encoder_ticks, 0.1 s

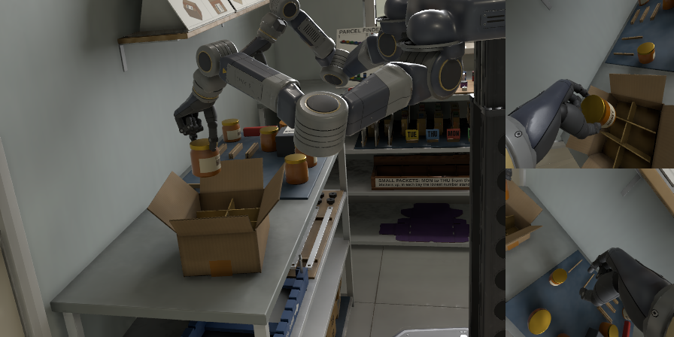R joints 51 73 -47 105 60 -103 24, 498 -250 313, 0 0 -100, 99 15 0, 22, tips 15 21 124, 15 73 125, 6 44 74, -10 40 66, -22 39 59. L joints 38 85 -69 81 83 -72 -2, 581 120 266, 0 0 -100, -73 68 0, 36, tips 15 -15 124, 17 -88 126, 6 -45 63, -10 -43 57, -21 -41 52. Torso joints 546. Base. Camera 297 1455 668, 12 -94 -33, -99 -9 -11
2632,2882,1516,3246,2735,881,2327,22,15,21,124,15,73,125,6,44,74,-10,40,66,-22,39,59,2481,3014,1257,2970,2994,1226,2020,36,15,-15,124,17,-88,126,6,-45,63,-10,-43,57,-21,-41,52,546,0,0,2048

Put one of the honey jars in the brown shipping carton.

2634,2877,1513,3249,2732,883,2326,22,15,21,124,15,74,125,6,44,74,-10,40,66,-21,39,59,2504,2962,1234,2950,2969,1261,1968,21,18,-50,114,18,-52,120,6,-45,64,-10,-42,57,-21,-41,52,549,0,0,2048
